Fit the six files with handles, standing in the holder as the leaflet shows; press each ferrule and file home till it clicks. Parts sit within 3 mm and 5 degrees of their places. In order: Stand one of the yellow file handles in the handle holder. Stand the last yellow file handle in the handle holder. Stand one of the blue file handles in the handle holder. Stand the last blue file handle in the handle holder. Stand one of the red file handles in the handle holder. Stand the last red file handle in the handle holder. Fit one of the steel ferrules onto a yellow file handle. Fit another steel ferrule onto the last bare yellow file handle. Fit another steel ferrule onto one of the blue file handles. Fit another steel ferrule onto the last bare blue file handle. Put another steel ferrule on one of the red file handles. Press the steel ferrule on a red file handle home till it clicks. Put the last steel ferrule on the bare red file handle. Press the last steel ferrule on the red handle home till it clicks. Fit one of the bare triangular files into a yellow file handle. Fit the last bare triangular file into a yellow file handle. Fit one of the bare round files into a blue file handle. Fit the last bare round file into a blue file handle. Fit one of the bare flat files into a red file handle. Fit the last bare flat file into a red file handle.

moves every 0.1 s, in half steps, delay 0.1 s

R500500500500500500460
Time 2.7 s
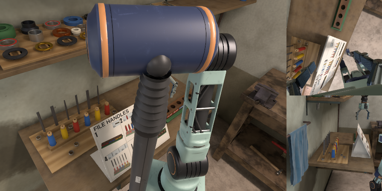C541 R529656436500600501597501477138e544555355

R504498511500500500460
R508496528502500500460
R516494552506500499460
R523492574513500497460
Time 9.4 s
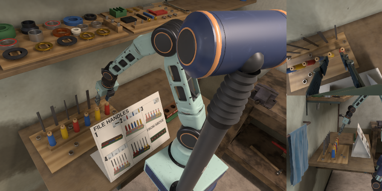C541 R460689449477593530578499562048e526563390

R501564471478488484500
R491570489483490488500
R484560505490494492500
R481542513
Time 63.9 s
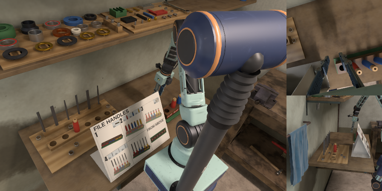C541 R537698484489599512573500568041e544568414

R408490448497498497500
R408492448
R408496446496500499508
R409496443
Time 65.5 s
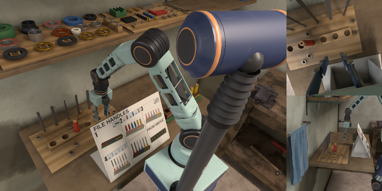C541 R457699430495600506572499569049e511569383

R411526450e447538474
R410534460
R420538480
R439536501
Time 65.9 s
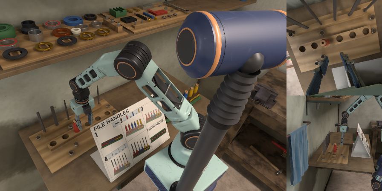C541 R438706420496600505572499569049e499578378

R462526513
R484514511
R496504505
R499500502
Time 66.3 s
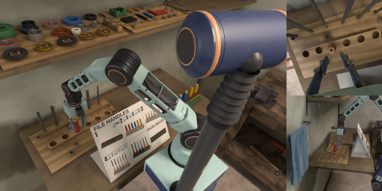C541 R430711421496600505572500569049e492586380

hold
hold
hold
R489514515
R476526528
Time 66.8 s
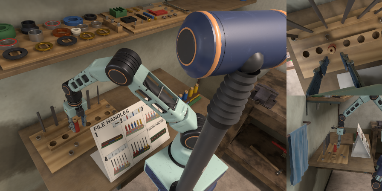C541 R430711421495600505572500569049e492586380

R473530531
R477524524500500500460
R487514515500500500460
R494506504500500500460
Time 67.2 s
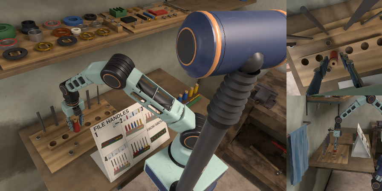C541 R425717428496600505572500569043e487594384

R499500502499500502463
R500500500
hold
hold
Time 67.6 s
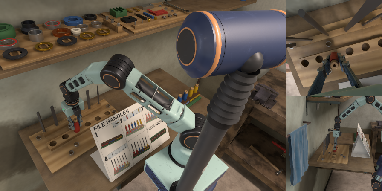C541 R425717428495600505572500569029e487595385

hold
hold
R500478500
R502456501
R515440505
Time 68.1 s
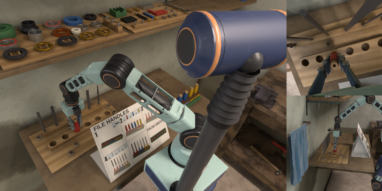C541 R424716428495600505572500569028e487594385

R530440510
R558448521
R582460531
R593470537
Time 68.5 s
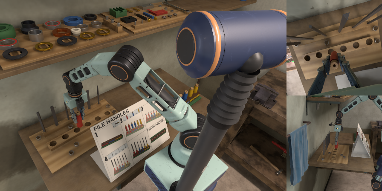C541 R432703430495600505572500569028e495584385

R596478542e545460511
R592486541
R595490544
R594490546
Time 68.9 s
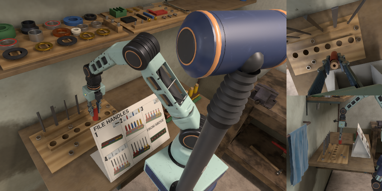C541 R452698439494600505572501569028e506574387

R594490546
R594492546
R593494543
R595496544
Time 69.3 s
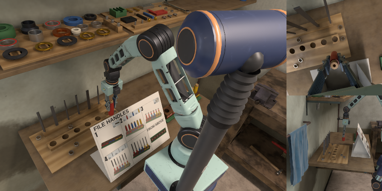C541 R473696450494600505572501569028e516568392

R593496543
R595496544
R598494543
R596496540
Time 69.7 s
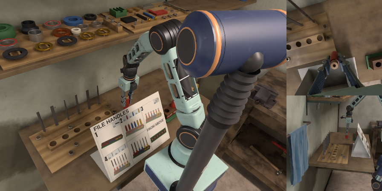C541 R494695460495600505572500569028e525565398

R597496538500502500500
R597496538e528498518
R600496535
R598496528
